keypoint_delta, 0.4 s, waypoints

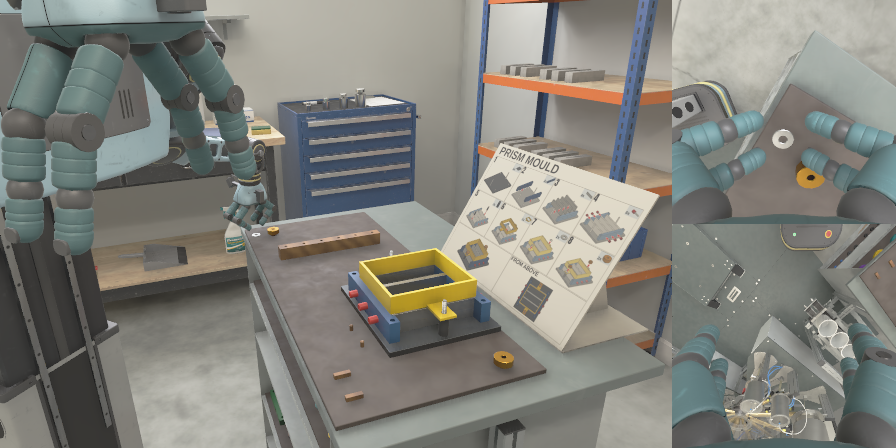R -112 85 288, 0 100 0, 46 0 89, 112, tips 19 -66 131, 19 66 131, -19 66 131, -19 -66 131. L -249 514 1292, -7 99 7, 67 0 75, 30, tips 18 23 109, 19 -23 109, -19 -23 109, -19 23 109. Base. Camera 539, -1 37 93, 100 3 0

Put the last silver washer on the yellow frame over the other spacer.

R500500500500500500500500500 L507522505496500498503500504t500499500i500500500m500500500r500500500 B500500500
